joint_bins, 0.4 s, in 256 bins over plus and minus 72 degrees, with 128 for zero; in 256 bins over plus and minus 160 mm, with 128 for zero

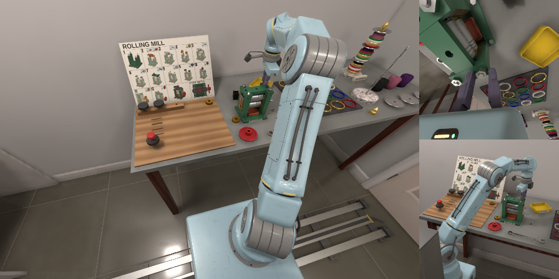R joints 31 37 13 66 -36 92 57, 606 -245 163, 1 0 -100, 97 -23 1, 25. Torso joints 375. Base. Camera 14 166 557, 61 -16 -78, -25 -97 0

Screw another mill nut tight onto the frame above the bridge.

135 128 142 132 119 127 52 89 128 128 128 128
